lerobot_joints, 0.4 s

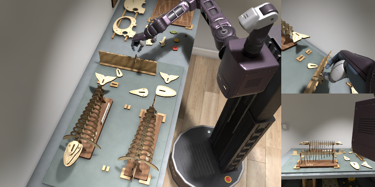R joints 68 94 -84 119 45 -47 76, 434 -402 197, 16 12 -98, 89 -45 9, 5, tips 13 27 104, 13 52 105, 6 36 62, -8 33 56, -18 33 50. Torso joints 738. Base. Camera 637 659 1289, -12 -57 -81, -98 21 0
{"j1.pos": 68.2, "j2.pos": 94.2, "j3.pos": -84.1, "j4.pos": 119.3, "j5.pos": 45.3, "j6.pos": -46.9, "j7.pos": 75.5, "grip.pos": 6, "thumb_x.pos": 13.2, "thumb_y.pos": 26.9, "thumb_z.pos": 104.4, "index_x.pos": 13.2, "index_y.pos": 52.0, "index_z.pos": 105.1, "middle_x.pos": 5.6, "middle_y.pos": 36.2, "middle_z.pos": 62.0, "ring_x.pos": -8.4, "ring_y.pos": 33.5, "ring_z.pos": 55.7, "little_x.pos": -17.9, "little_y.pos": 32.7, "little_z.pos": 49.9, "t1.pos": 738.4, "forward.pos": 0.0, "left.pos": 0.0, "turn_left.pos": 0.0}

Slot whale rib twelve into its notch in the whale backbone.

{"j1.pos": 64.0, "j2.pos": 91.8, "j3.pos": -88.1, "j4.pos": 116.0, "j5.pos": 35.3, "j6.pos": -43.4, "j7.pos": 85.4, "grip.pos": 6, "thumb_x.pos": 13.1, "thumb_y.pos": 27.0, "thumb_z.pos": 104.4, "index_x.pos": 13.2, "index_y.pos": 51.9, "index_z.pos": 104.7, "middle_x.pos": 5.5, "middle_y.pos": 36.3, "middle_z.pos": 61.4, "ring_x.pos": -8.4, "ring_y.pos": 33.4, "ring_z.pos": 55.6, "little_x.pos": -17.2, "little_y.pos": 32.7, "little_z.pos": 49.3, "t1.pos": 738.3, "forward.pos": 0.0, "left.pos": 0.2, "turn_left.pos": 0.0}
